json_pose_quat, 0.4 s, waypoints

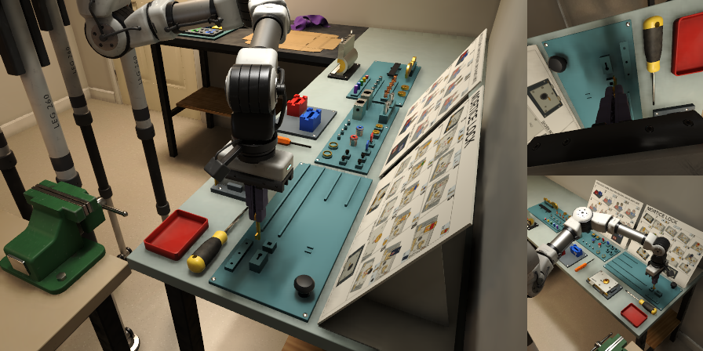R 730 -255 98, 1 0 -100, -100 1 -1, 2. Camera 967 -723 529, -36 75 -56, 91 42 -2
{"arm": {"position": [0.730, -0.255, 0.098], "rotation": [0.002, -0.705, 0.709, -0.002], "gripper": 0.002}}

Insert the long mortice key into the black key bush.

{"arm": {"position": [0.647, -0.120, 0.123], "rotation": [-0.002, -0.702, 0.712, 0.000], "gripper": 0.000}}
